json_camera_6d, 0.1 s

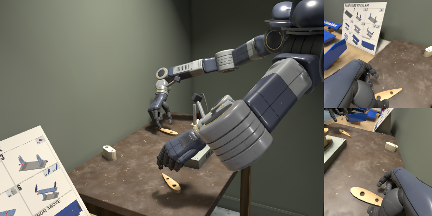R 12 71 1336, 33 94 1, -70 25 -67, 33, tips 15 14 124, 15 80 126, 7 43 74, -10 40 66, -21 38 59. L 30 164 894, -17 70 69, 90 -18 40, 37, tips 15 -11 124, 15 -82 125, 7 -43 74, -10 -40 66, -21 -39 60. Base. Camera 509, -6 -95 -30
{"right": {"position": [0.012, 0.071, 1.336], "rotation": [0.631, -0.216, -0.745, -0.700, 0.254, -0.667], "gripper": 0.033, "thumb": [0.015, 0.014, 0.124], "index": [0.015, 0.080, 0.126], "middle": [0.007, 0.043, 0.074], "ring": [-0.010, 0.040, 0.066], "little": [-0.021, 0.038, 0.059]}, "left": {"position": [0.030, 0.164, 0.894], "rotation": [-0.405, -0.692, 0.598, 0.899, -0.181, 0.399], "gripper": 0.037, "thumb": [0.015, -0.011, 0.124], "index": [0.015, -0.082, 0.125], "middle": [0.007, -0.043, 0.074], "ring": [-0.010, -0.040, 0.066], "little": [-0.021, -0.039, 0.060]}, "base": [0.000, 0.000, 0.000]}

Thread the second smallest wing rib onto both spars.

{"right": {"position": [0.012, 0.091, 1.342], "rotation": [0.631, -0.215, -0.745, -0.701, 0.254, -0.667], "gripper": 0.026, "thumb": [0.015, 0.019, 0.124], "index": [0.015, 0.075, 0.125], "middle": [0.007, 0.043, 0.074], "ring": [-0.010, 0.040, 0.066], "little": [-0.021, 0.038, 0.060]}, "left": {"position": [0.030, 0.164, 0.894], "rotation": [-0.405, -0.691, 0.598, 0.899, -0.181, 0.399], "gripper": 0.037, "thumb": [0.014, -0.011, 0.124], "index": [0.015, -0.083, 0.125], "middle": [0.007, -0.043, 0.074], "ring": [-0.010, -0.040, 0.066], "little": [-0.021, -0.039, 0.060]}, "base": [0.000, 0.000, 0.000]}
